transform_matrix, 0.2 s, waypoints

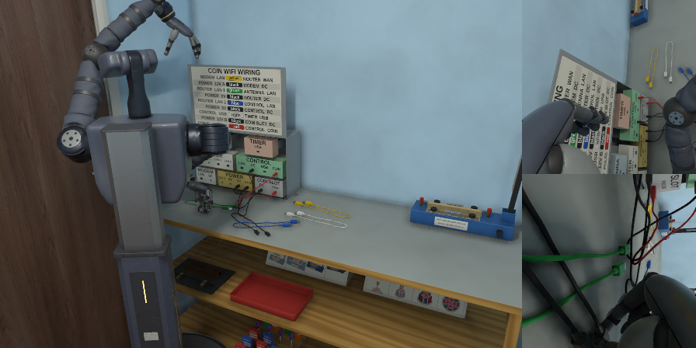R 440 -129 774, -65 -9 -75, 15 -99 0, 0, tips 15 36 125, 16 59 126, 7 43 74, -10 40 66, -21 40 59. L 423 -93 1450, 15 16 -97, -13 98 15, 96, tips 15 12 123, 21 -106 124, 4 -106 125, -13 -107 122, -28 -104 102. Base. Camera -1350 -373 1599, 94 -1 -35, -2 -100 -3
right matrix: 0.745 0.145 -0.651 0.440 0.110 -0.989 -0.095 -0.129 -0.658 -0.001 -0.753 0.774; gripper: 0.000; thumb: 0.015 0.036 0.125; index: 0.016 0.059 0.126; middle: 0.007 0.043 0.074; ring: -0.010 0.040 0.066; little: -0.021 0.040 0.059
left matrix: -0.980 -0.127 0.154 0.423 -0.101 0.981 0.164 -0.093 -0.172 0.145 -0.974 1.450; gripper: 0.096; thumb: 0.015 0.012 0.123; index: 0.021 -0.106 0.124; middle: 0.004 -0.106 0.125; ring: -0.013 -0.107 0.122; little: -0.028 -0.104 0.102
base: 0.000 0.000 0.000

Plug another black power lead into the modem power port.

right matrix: 0.745 0.145 -0.651 0.440 0.110 -0.989 -0.094 -0.129 -0.658 -0.001 -0.753 0.785; thumb: 0.017 0.052 0.119; index: 0.019 0.044 0.120; middle: 0.007 0.043 0.071; ring: -0.010 0.040 0.063; little: -0.020 0.040 0.056
left matrix: -0.980 -0.127 0.154 0.423 -0.101 0.981 0.164 -0.093 -0.172 0.146 -0.974 1.450
